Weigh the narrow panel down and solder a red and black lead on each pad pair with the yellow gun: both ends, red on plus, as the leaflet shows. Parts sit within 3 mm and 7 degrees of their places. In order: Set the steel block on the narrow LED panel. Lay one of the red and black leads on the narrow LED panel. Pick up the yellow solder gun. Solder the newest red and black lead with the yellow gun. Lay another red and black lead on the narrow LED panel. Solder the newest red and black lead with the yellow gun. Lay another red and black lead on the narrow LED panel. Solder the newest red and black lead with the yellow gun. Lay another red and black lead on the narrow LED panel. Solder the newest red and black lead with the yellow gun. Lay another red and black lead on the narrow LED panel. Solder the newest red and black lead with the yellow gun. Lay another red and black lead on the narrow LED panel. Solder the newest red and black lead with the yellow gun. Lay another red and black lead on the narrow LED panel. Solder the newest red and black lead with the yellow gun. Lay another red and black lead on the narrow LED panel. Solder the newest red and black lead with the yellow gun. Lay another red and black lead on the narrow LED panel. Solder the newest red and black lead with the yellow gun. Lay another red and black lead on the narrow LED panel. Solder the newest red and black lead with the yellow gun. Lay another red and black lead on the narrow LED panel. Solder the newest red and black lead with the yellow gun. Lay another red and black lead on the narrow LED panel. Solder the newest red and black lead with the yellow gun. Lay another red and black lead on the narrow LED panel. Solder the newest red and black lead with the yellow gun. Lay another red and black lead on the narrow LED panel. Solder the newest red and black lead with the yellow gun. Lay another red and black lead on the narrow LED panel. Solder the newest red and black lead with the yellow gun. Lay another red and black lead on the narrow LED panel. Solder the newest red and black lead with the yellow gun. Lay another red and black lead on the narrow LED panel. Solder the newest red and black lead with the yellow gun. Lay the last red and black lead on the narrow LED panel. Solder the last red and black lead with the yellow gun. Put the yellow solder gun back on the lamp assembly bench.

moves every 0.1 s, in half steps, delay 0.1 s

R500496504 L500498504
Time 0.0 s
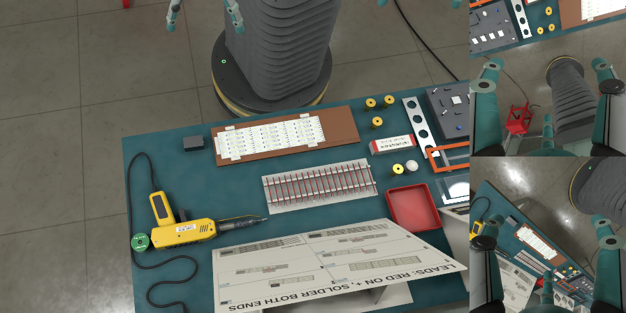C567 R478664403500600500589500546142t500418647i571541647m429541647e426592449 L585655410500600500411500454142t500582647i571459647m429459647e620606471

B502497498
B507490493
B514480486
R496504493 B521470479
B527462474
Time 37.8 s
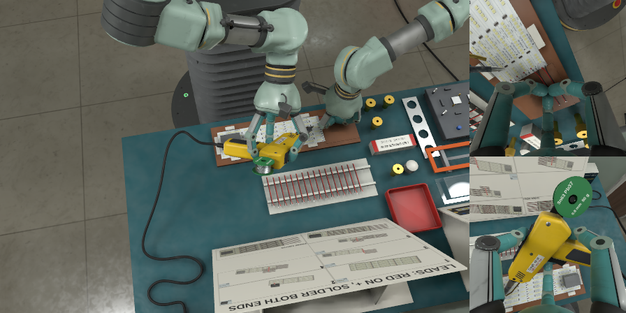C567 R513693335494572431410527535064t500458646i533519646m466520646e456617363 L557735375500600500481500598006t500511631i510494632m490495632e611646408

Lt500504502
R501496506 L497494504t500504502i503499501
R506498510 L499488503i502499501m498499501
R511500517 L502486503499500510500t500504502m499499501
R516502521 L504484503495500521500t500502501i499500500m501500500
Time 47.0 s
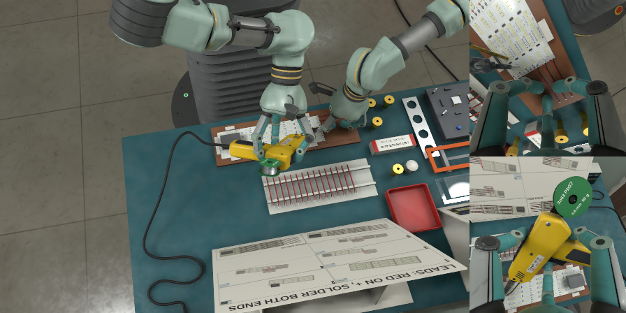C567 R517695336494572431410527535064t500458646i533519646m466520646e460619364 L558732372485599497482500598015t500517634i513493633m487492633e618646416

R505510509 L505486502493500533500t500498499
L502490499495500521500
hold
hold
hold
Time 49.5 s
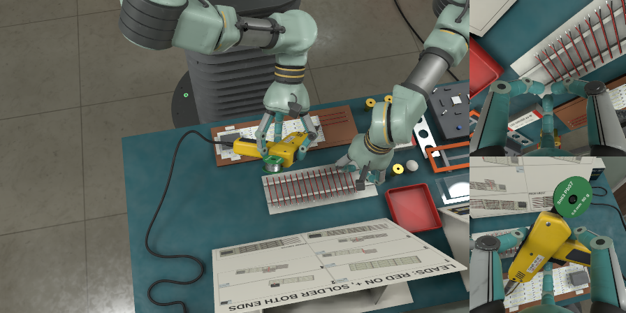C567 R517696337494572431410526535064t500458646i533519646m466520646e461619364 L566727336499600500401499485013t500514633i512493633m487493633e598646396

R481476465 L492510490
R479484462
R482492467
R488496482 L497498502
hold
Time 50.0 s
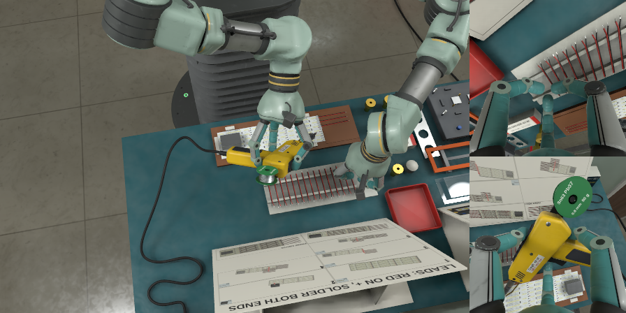C567 R514693330494572431410526535064t500458646i533519646m466520646e455619363 L565729335500600500402500481013t500514633i512493633m487493633e596648395

hold
hold
L497506504
L497516502
L497520502
L498516501
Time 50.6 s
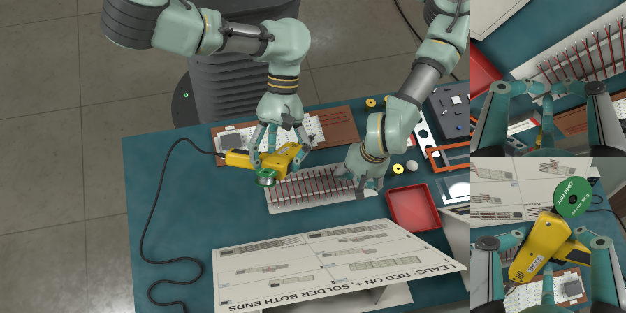C567 R514693329494572431410527535064t500458646i533519646m466520646e455619363 L565731335500600500402500481013t500514633i512493633m487493633e596649394

L499510503
L499506503
L502504503
L504502503
L505502504
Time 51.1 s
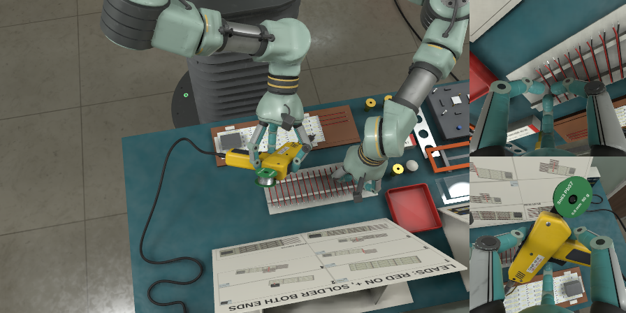C567 R514693329494572431410527535064t500458646i533519646m466520646e455619363 L565733335500600500402500482013t500514632i512493633m487493633e596651394

L505502504t500497500i496502500m504502500
Lt500496500m505502500
Lt500496501i496502500m505502500
Lt500496501i496502500m505503500
Lt500501501i496503500m505503500
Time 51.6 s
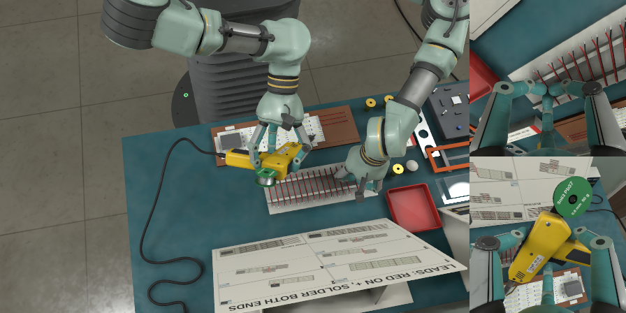C567 R514693329494572431410527535064t500458646i533519646m466520646e455619363 L566734335500600500402500482004t500510632i509495633m491494633e596651395

Lt500502500i496503500
Lt500498499i499502498m502502498
Lt500495498i496502496m504503496
Li496502496
L497494504500504500500m504503496
L497486504500508500500
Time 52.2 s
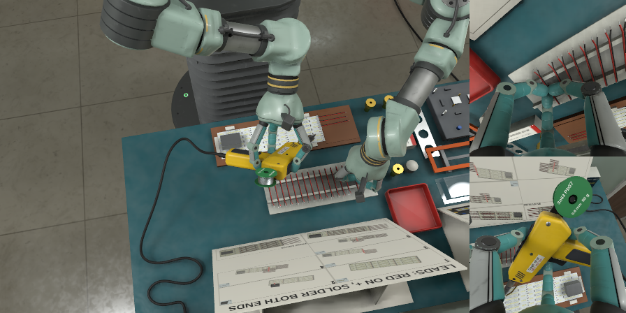C567 R514693329494572431410527535064t500458646i533519646m466520646e455619363 L566734335500600500402500482000t500509632i507496632m494496632e596651395

L497474511500524500500t500497498
L494462522500544500500
R497494504 L487462543500568500500
L482470563500588500500
L476482577500600500500
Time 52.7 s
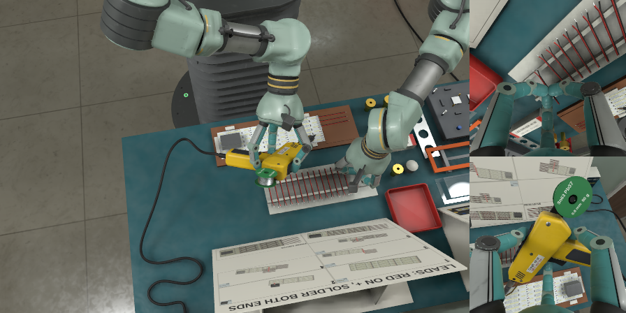C567 R514693329494572431410527535064t500458646i533519646m466520646e455618363 L565728340500600500401500513000t500509632i507496632m494496632e601645398

L477488582502606499500
L478494583502606499500
L478498583502606499500
L478502583500598500500
L477508579500588500500
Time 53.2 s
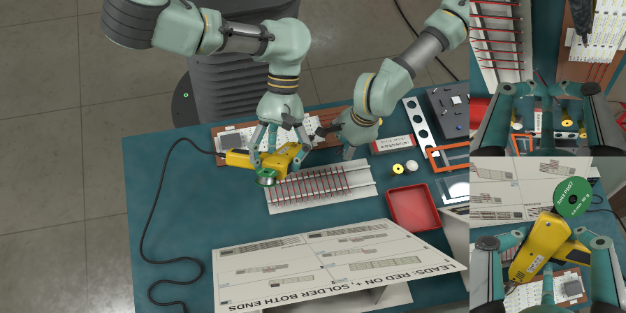C567 R514693329494572431410527535064t500458646i533519646m466520646e455619363 L561727358500600500443500582000t500509632i507496632m494496632e607640404

L481516565500566500500
L485524547502546499500
L492524527503524501500
L495520512
L497514504
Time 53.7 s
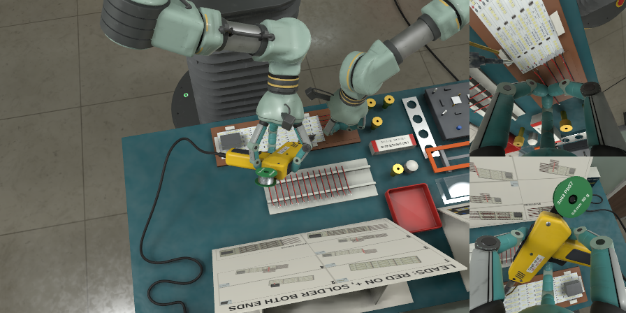C567 R514693329494572431410527535064t500458646i533519646m466520646e455619363 L558731369500600500482500598000t500509632i507496632m494496632e609641406

L498512501
L498510501
L497508504
Lt500499499i499501498m501501498
Lt500503500i503499500m497499500
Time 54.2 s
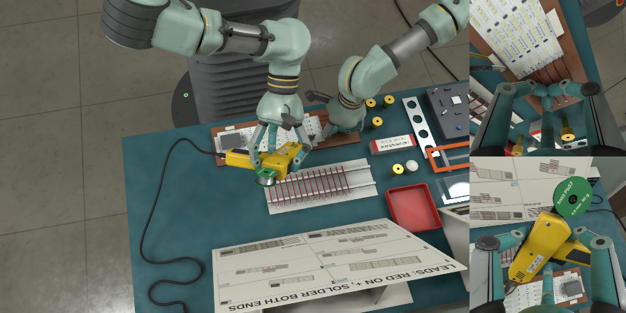C567 R514693329494572431410527535064t500458646i533519646m466520646e455619363 L558734369500600500481500598000t500509632i507496632m494496632e609643405

L498498501t500506501i506497501m494497501
L498498501t500506501m494497501
Lt500506502m495497501
Lt500505502m496498501
Lt500505502i502499501
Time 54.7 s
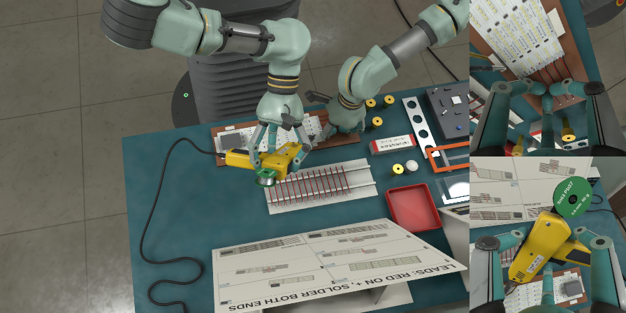C567 R514693329494572431410527535064t500458646i533519646m466520646e455619363 L558734369500600500481500598010t500512631i511493632m489493632e609643405

Li502499501m497499501
R501496506 L498494505t500505503
R505498509 L497490504498500501500
R510500515 L501486502496500509500i500500499m501500500
R516502521 L503486501495500521500t500500501i499500500m501501500
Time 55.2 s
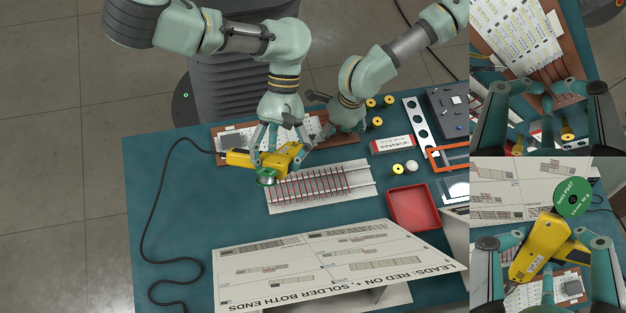C567 R515693330494572431410527535064t500458646i533519646m466520646e456619363 L558734369499600500481500598017t500518634i513492633m486492633e610642406

R519506522 L506486503493500533500t500497499
R519512522 L508484502491500542500m501501500
R510512515 L510484501491500542500
R503510510 L507486501493500533500
R497506504 L502490499495500521500
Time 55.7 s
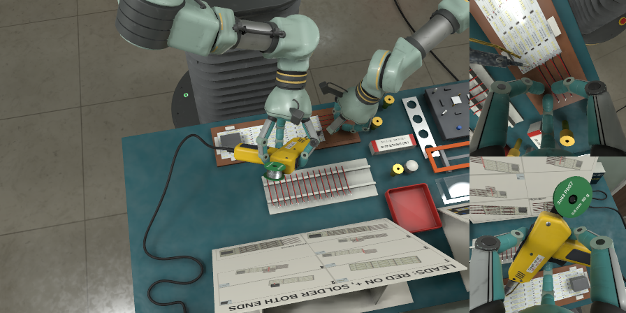C567 R519696334494572431410526535064t500458646i533519646m466520646e461621364 L559731369473596495481500598013t500515633i512492633m487493633e621648420

hold
hold
hold
hold
R499496503
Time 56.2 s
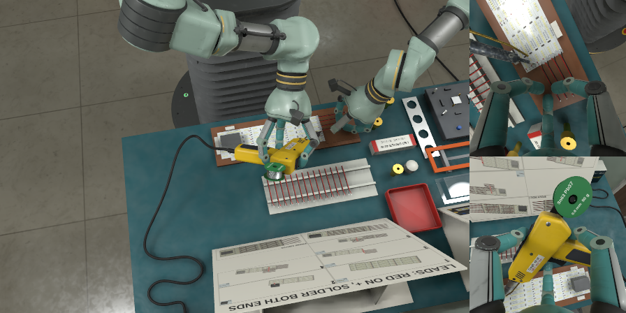C567 R518697334494572431410527535064t500458646i533519646m466520646e461621364 L559730369467594494481500598013t500515633i512492633m487493633e622648422

R499498503 L499496503
R498502501 L502494503500498500500
R498504501 L505490504502494499500
R496506500 L512482500503482498500
L518476495506466494500
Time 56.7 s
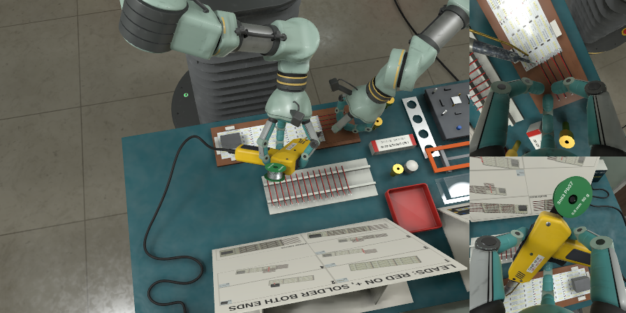C567 R519698334494572431410527535064t500458646i533519646m466520646e461622364 L560729369467594494479499598013t500515633i512492633m487493633e622648423

R497494502 L519476476510446492500
R498484505 L515478457515432490500
R498484508 L507484442517420489500
R495492512 L502490433518412488500
R497500511 L498494430517408486500
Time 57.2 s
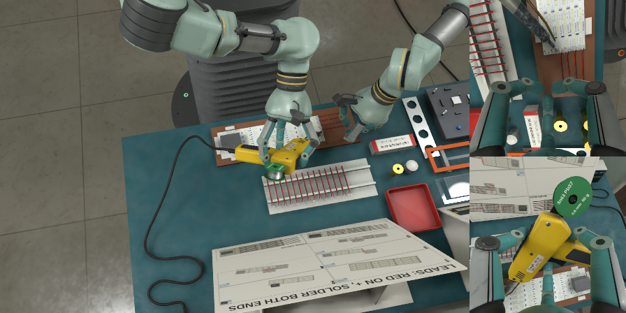C567 R519697334494572431410527535064t500458646i533519646m466520646e461621364 L564725361477597490436493577013t500515633i512492633m487493633e618645417

R498504508 L495494429517408486500
R497504502 L494496428517408486500
R496502500 L493498429518410488500e429498425
R497494502 L492500431517418489500e423498426
R497482504 L490502437515430490500e425506434
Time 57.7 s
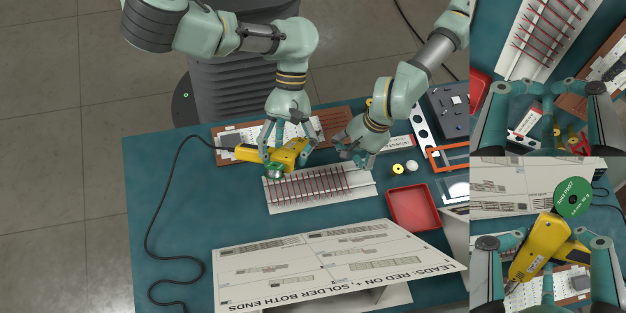C567 R518699335494572431410527535064t500458646i533519646m466520646e462622364 L564726344494600495401495514013t500515633i512492633m487493633e604644401

R496474500 L490506449510448492500e436516446
R492466490 L489508463506464494500e448516460
R487472477 L489512481
R482476464 L492512493
R480484461 L495506498499498498500
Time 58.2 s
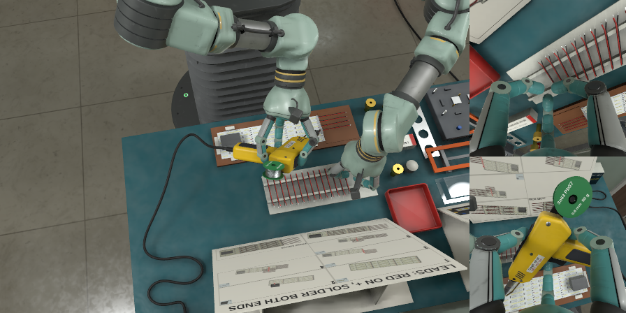C567 R517694332494572431410526535064t500458646i533519646m466520646e458619364 L562728334500600500402500481013t500515633i512492633m487493633e594646393

R482490467 L496500500
R488494482
hold
hold
hold
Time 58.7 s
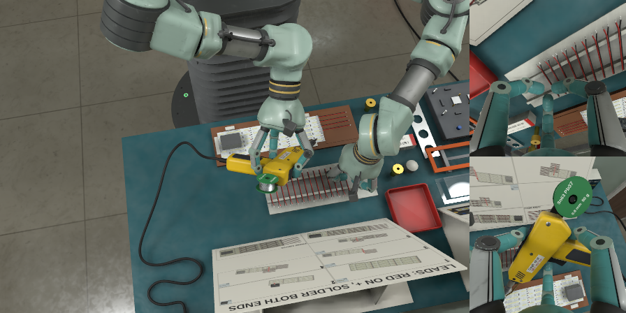C567 R514693326494572431410526535064t500458646i533519646m466520646e455619363 L562729334500600500402500481013t500515633i512492633m487493633e594647393

L499506503500502500500
L497514504
L497520504
L499516503
R497496502 L499512503
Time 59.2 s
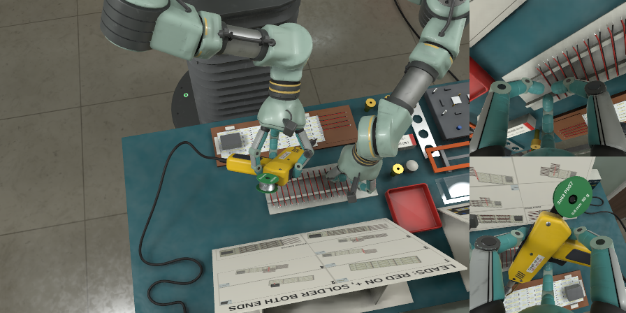C567 R514693326494572431410527535064t500458646i533519646m466520646e455619363 L562732334500600500402500482013t500515633i512492633m487493633e593649393

L499508503
L499504503
L502502503
L505502504
L506502503t500497501i496503500m504502500
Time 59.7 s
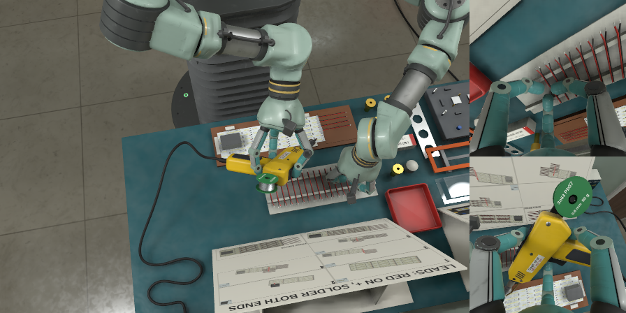C567 R514693326494572431410527535064t500458646i533519646m466520646e455619363 L562733334500600500402500482013t500514632i512492633m487493633e594650393

Lt500496501m505502500
Lt500496501i495503500m505502500
Lt500496500i495503499m505503499
L497500504t500501500i495503500m505503500
Lt500499499i499501498m501501498
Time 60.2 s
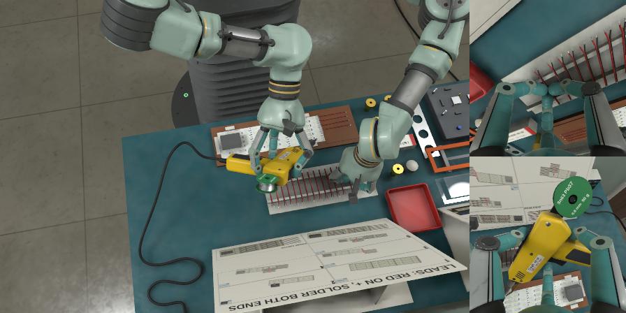C567 R514693326494572431410527535064t500458646i533519646m466520646e455619363 L563734334500600500402500482002t500510633i507495633m493495633e594650393

R499496503 Lt500497497i497503496m503503496
Li496503496m504502496
Lt500496498
L499494503500502500500
L498486505500508500500
L499474510500524500500
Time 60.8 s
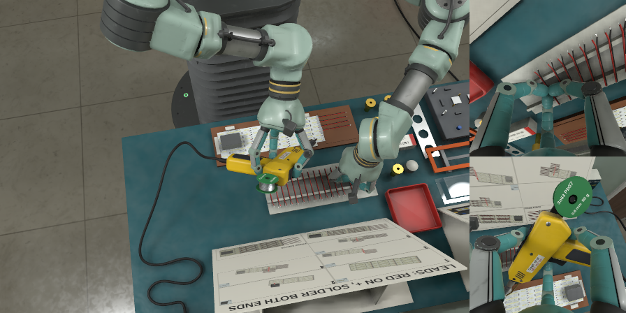C567 R514693326494572431410527535064t500458646i533519646m466520646e455619363 L563734334500600500402500482000t500509632i506496632m494496632e594650393

L495462519500544500500
L492462539500568500500
L489470559500588500500
L488480573500600500500
L488488577500606500500
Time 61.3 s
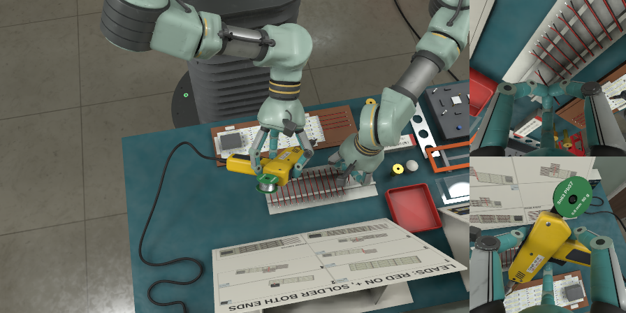C567 R514693326494572431410527535064t500458646i533519646m466520646e455619363 L562727342500600500404500529000t500509632i506496632m494496632e600643397

L487494580500608500500
L486498578500606500500
L486502578502598499500
L487508576502588499500
L488516561502568499500
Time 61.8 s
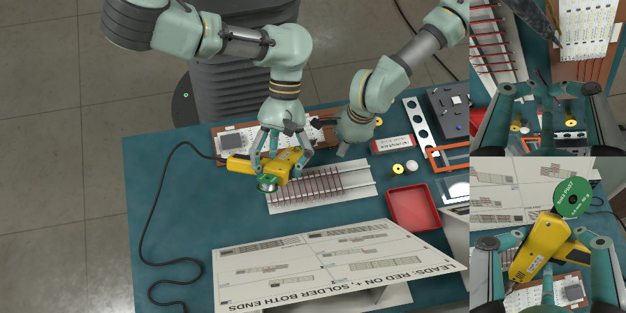C567 R514693326494572431410526535064t500458646i533519646m466520646e455619363 L559727359500600499455501589000t500509632i506496632m494496632e607638403

L492524543500546500500
L495524523500524500500
L497520511
L497514504
L497512502
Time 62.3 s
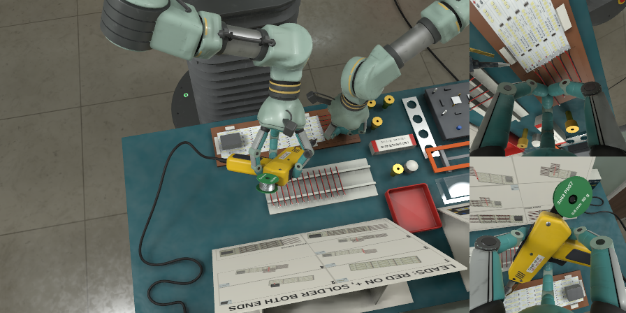C567 R514693326494572431410526535064t500458646i533519646m466520646e455619363 L558732366500600500482500598000t500509632i506496632m494496632e608640404

L497510502
L498506501
L498502501t500499499i499501498m501501498
Lt500503500i503499500m497499500
Lt500505501i506497501m494497501
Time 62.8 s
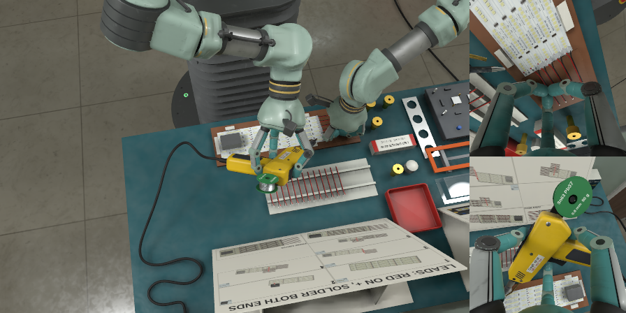C567 R514693326494572431410527535064t500458646i533519646m466520646e455619363 L558734366500600500482500598000t500509632i506496632m494496632e607642404

Lt500505501i506497501
Lt500505502
Lt500505502
hold
Lt500504503
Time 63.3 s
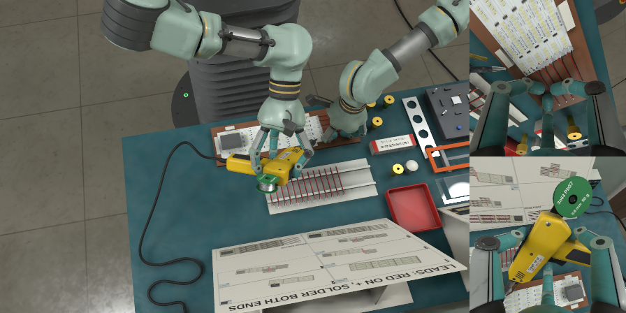C567 R514693326494572431410527535064t500458646i533519646m466520646e455619363 L558734366500600500482500598012t500514631i512493633m488493633e607641404

R501496506 L499494503
R505498509 L499490503501500502500
R511500517t501529491m516489494 L502488503499500510500
R516502521 L504486503495500521500
R519506522 L506484503493500533500t500498499
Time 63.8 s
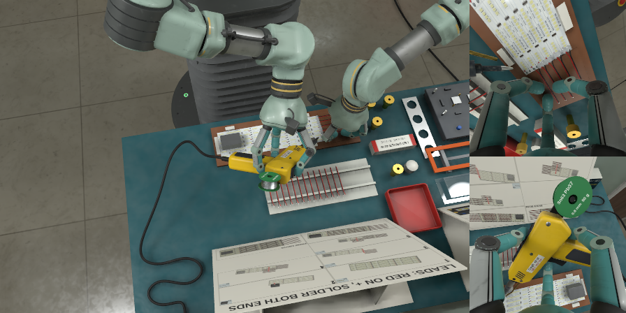C567 R516694328494572431410527535063t500458646i533519646m466520646e457620363 L559733366494600499482500598015t500517634i513493633m488493633e610642407

R516512521 L508484502491500542500
R510514515 L507484501491500542500
R503512510 L506486499492498534500t500499499
L503490501495500521500
R497500502
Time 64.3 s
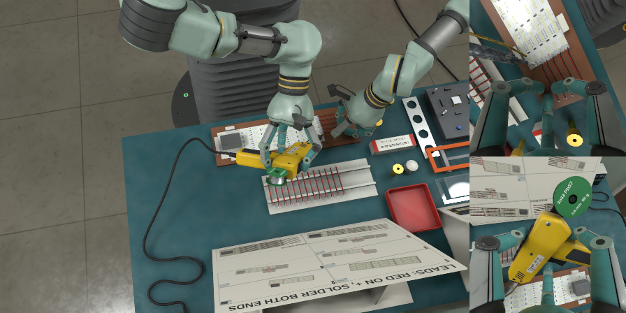C567 R519697331494572431410526535063t500458646i533519646m466520646e461622364 L560730366467594494481500598013t500515633i513493633m488493633e620647420

L497496502
hold
hold
R498498505
R498500505 L499496503500498500500
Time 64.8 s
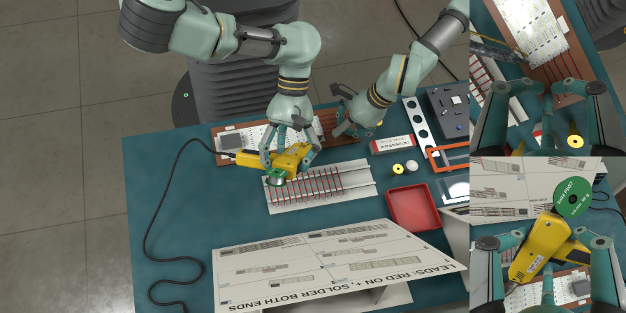C567 R519697331494572431410527535063t500458646i533519646m466520646e461622363 L560730366466594494482500598013t500515632i513493633m488493633e621648420

R498504505 L502494503
R497504504 L504490503502494499500
R496504500 L512484500503482498500
L516478496506466494500
R496492500 L516476480510448492500
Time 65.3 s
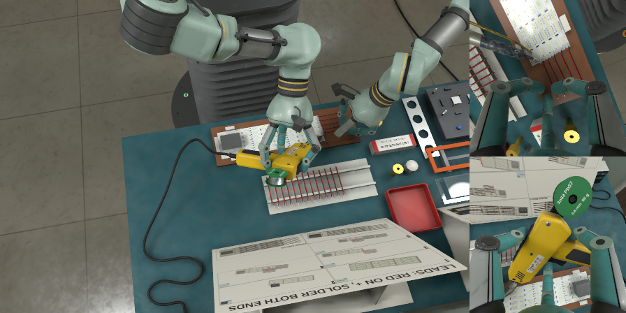C567 R519699331494572431410527535063t500458646i533519646m466520646e461623363 L562728365468595492471498596013t500515632i513493633m488493633e621646422

R498484505 L508478461515432490500
R499486510 L499484444517418489500
R496494514 L492488436518412488500
R497500511 L488492433518408488500
R497502506 L488494433518408488500
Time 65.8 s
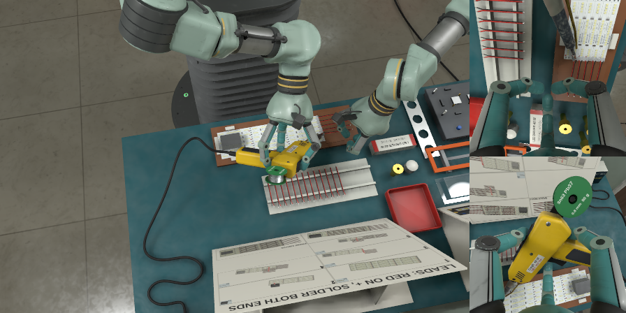C567 R519698333494572431410527535063t500458646i533519646m466520646e461622364 L563725353483598490421492561013t500515632i513493633m488493633e614644411

R497504502 L487498434517408486500e431494424
L485500435517410486500
R497494502 L483500436516418487500
R497484504 L483502441515430490500
R497472499 L483506452510448492500
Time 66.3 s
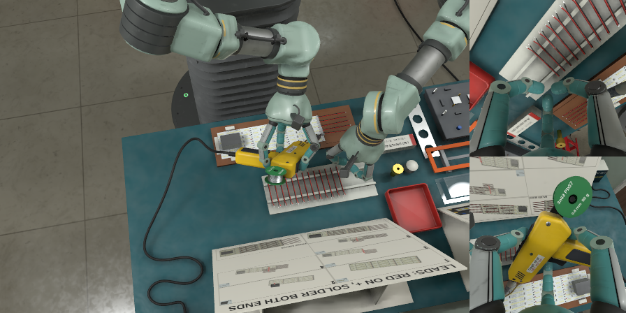C567 R519698333494572431410526535063t500458646i533519646m466520646e461622363 L560726338497600497400497497013t500515632i513493633m488493633e598643396

R494466490 L485510465506466494500
R485470474 L488510482503482496500
R481478462 L490508494
R479486459 L494504501
R482490464
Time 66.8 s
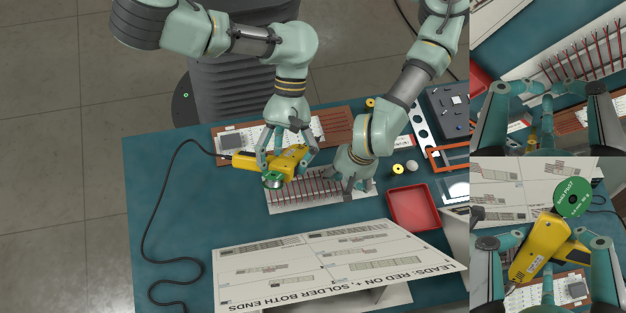C567 R516693326494572431410527535063t500458646i533519646m466520646e457620363 L558728333500600500402500481013t500515632i513493633m488493633e591646391

R487494480
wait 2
R499496503
hold
L498500501
L498508501
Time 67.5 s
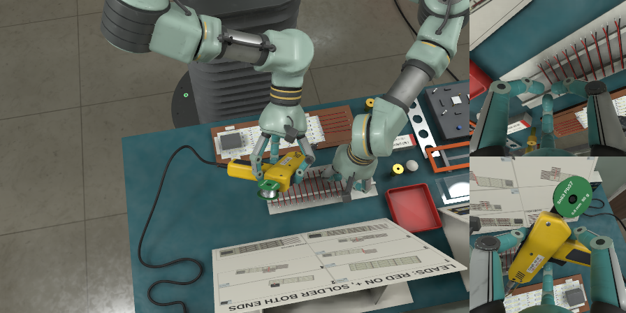C567 R515693323494572431410526535063t500458646i533519646m466520646e455620362 L558729333500600500402500482013t500515632i513493633m488493633e591646391

L497516504
L497518504
L499516503
L499512503
L499508503
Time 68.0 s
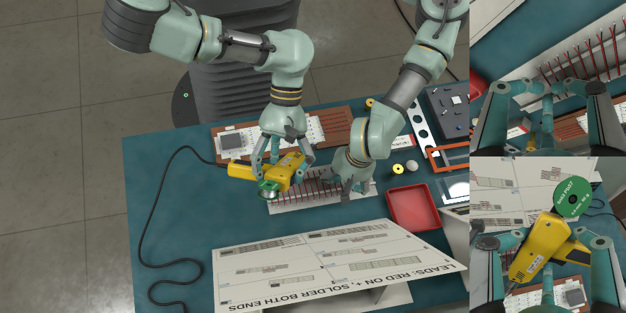C567 R515693323494572431410526535063t500458646i533519646m466520646e455620362 L558732333500600500402500482013t500515632i513493633m488493633e591648391

L500504504
L502500503
L505502504t500500501
L505502504t500497501i496502500m504502500
Lt500496501m504503500
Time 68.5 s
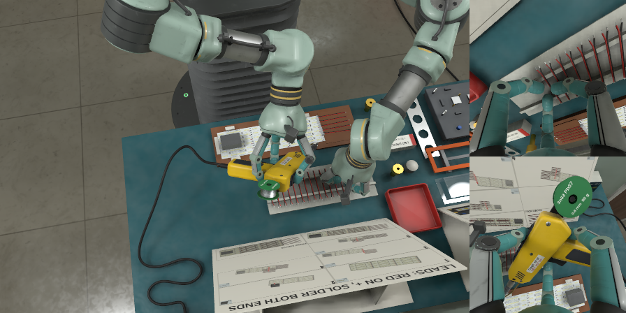C567 R515693323494572431410527535063t500458646i533519646m466520646e455620362 L559734333500600500402500482012t500514632i513493633m488493633e591649391

Lt500496501i495502500m505503500
L499500503t500496501i495503500m505503500
Lt500501501m505503500
Lt500501500i495503500
Lt500498498i498502497m503502497
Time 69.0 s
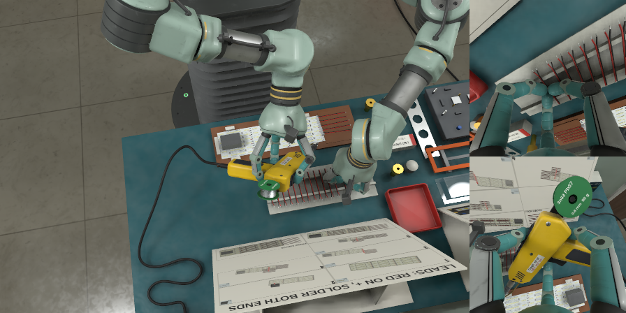C567 R515693323494572431410527535063t500458646i533519646m466520646e455620362 L559734334500600500402500482002t500511633i507495634m494496634e592649391

Lt500495497i496503495m504503495
hold
L499494503500502500500
L499488503500508500500
L499474507500524500500
L497464515500544500500
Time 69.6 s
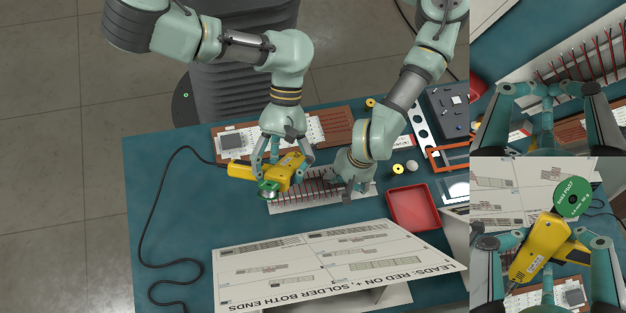C567 R515693323494572431410526535063t500458646i533519646m466520646e455620362 L559733334500600500401500485000t500509632i507496632m494496632e592648392

L497462536500568500500
L496468555500588500500
L497480568500600500500
L497488573500606500500
L496494575500608500500
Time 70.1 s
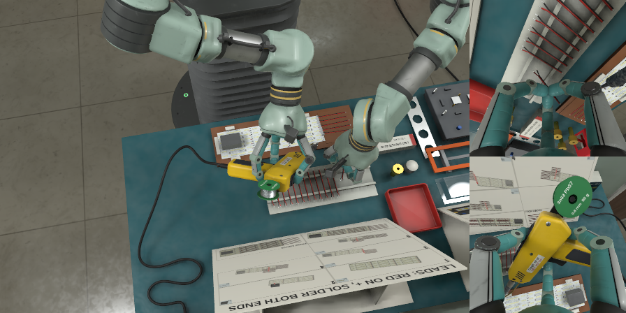C567 R515693323494572431410527535063t500458646i533519646m466520646e455620362 L559727343500600500410500544000t500509632i507496632m494496632e599641397

L496498575500606500500
L496502575500598500500
L496508571502588499500
L495518557502568499500
L496524539502546499500
